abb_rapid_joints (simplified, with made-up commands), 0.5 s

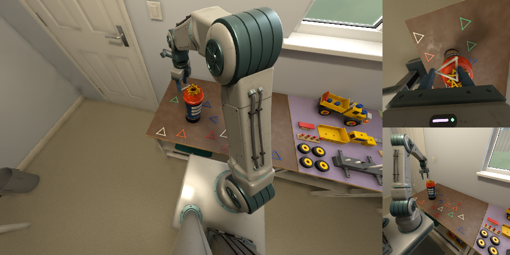R joints -42 28 -5 90 3 62 -43, 479 338 1058, 0 0 -100, 98 -18 0, 56. Torso joints 545. Base. Camera -13 166 1538, 47 12 -87, 24 -97 0
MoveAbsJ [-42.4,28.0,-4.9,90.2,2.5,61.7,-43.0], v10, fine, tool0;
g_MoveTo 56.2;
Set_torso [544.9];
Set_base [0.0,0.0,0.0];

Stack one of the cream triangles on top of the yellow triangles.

MoveAbsJ [-36.1,25.9,-3.7,94.4,1.7,59.8,-56.0], v150, fine, tool0;
g_MoveTo 46.4;
